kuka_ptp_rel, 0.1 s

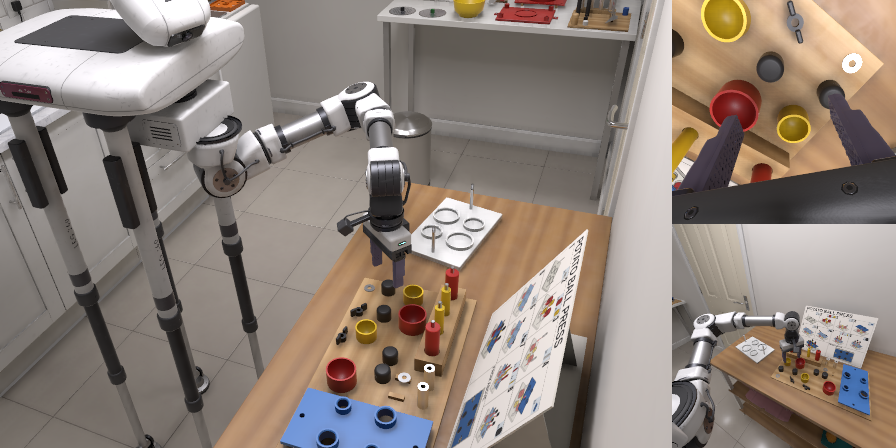R joints -46 104 82 113 75 91 62, 676 -96 123, 1 0 -100, -77 64 0, 71. Torso joints 606. Base. Camera 1005 -1051 967, -34 74 -58, 92 38 -6

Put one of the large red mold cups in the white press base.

PTP_REL {A1 4.43, A2 0.40, A3 0.74, A4 -1.59, A5 -0.08, A6 -0.35, A7 -2.71}
